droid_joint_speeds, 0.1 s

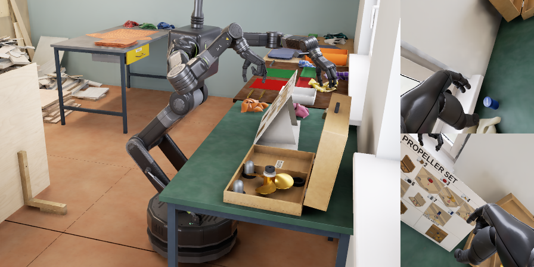R joints 71 63 -38 132 75 -96 45, 392 -237 1082, 0 0 -100, 97 23 0, 41, tips 15 8 124, 15 85 126, 6 43 74, -10 40 66, -21 39 60. L joints 89 38 -82 84 70 -50 10, 640 144 1003, 24 4 -97, -77 61 -17, 55, tips 15 -12 125, 24 -82 126, 6 -82 125, -10 -41 66, -21 -39 60. Torso joints 284. Base. Camera 944 -2057 1556, -38 85 -36, 91 41 2

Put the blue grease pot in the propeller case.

[-0.02, 0.01, -0.01, 0.01, -0.01, 0.02, 0.00, 0.57, 0.000, 0.000, 0.000, 0.000, 0.000, 0.000, 0.000, 0.000, 0.000, 0.000, 0.000, 0.000, 0.000, 0.000, 0.000, -0.19, -0.23, -0.21, -0.43, 0.01, 0.45, -0.35, 0.43, 0.000, 0.000, 0.000, 0.000, 0.000, 0.000, 0.000, 0.000, 0.000, 0.000, 0.000, 0.000, 0.000, 0.000, 0.000, 0.006, 0.000, 0.000, 0.00]
